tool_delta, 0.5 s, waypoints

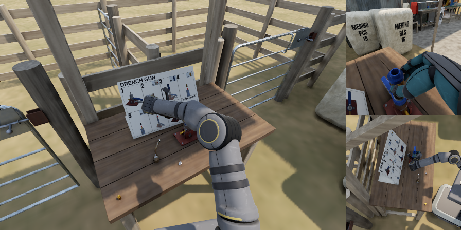R 76 537 587, 33 67 66, 88 3 -47, 23, tips 14 18 104, 18 54 105, 4 53 104. Base. Camera 710, 0 68 73, 100 0 0

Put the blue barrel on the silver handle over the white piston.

R501501501515500486504t500498500i500502500m500503500 B500500500
